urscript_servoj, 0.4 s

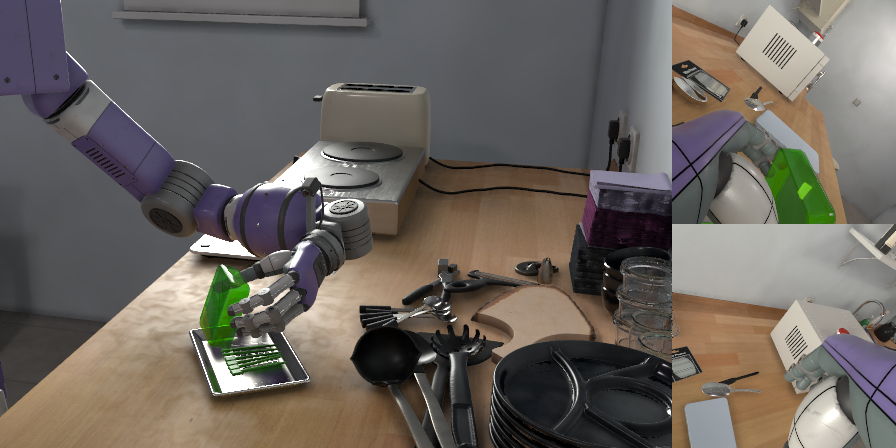R joints 147 3 -76 68 -93 104 -116, 460 72 1415, 0 0 -100, 100 0 0, 96, tips 15 -12 123, 21 106 124, 4 106 125, -13 107 122. L joints 21 40 23 74 112 -94 -6, 386 343 992, -21 -94 -27, -98 22 0, 71, tips 15 -4 125, 21 -89 125, 4 -90 125, -12 -84 122. Torso joints 492. Camera 1218 -45 1394, -80 52 -32, 54 84 2
servoj([2.5636, 0.0607, -1.3228, 1.1871, -1.6285, 1.8172, -2.0166]) # right
rq_move(0) # right
set_thumb([0.015, -0.012, 0.123]) # right
set_index([0.021, 0.106, 0.124]) # right
set_middle([0.004, 0.106, 0.125]) # right
set_ring([-0.013, 0.107, 0.122]) # right
servoj([0.3632, 0.6932, 0.4075, 1.2839, 1.9619, -1.6394, -0.1049]) # left
rq_move(67) # left
set_thumb([0.015, -0.004, 0.125]) # left
set_index([0.021, -0.089, 0.125]) # left
set_middle([0.004, -0.090, 0.125]) # left
set_ring([-0.012, -0.084, 0.122]) # left
set_torso([0.492])

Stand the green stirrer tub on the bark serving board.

servoj([2.5636, 0.0611, -1.3227, 1.1880, -1.6284, 1.8173, -2.0160]) # right
servoj([0.3030, 0.8213, 0.4855, 1.5323, 1.8574, -1.5580, -0.0050]) # left
rq_move(106) # left
set_thumb([0.015, -0.016, 0.125]) # left
set_index([0.021, -0.081, 0.125]) # left
set_middle([0.004, -0.086, 0.125]) # left
set_ring([-0.012, -0.083, 0.122]) # left
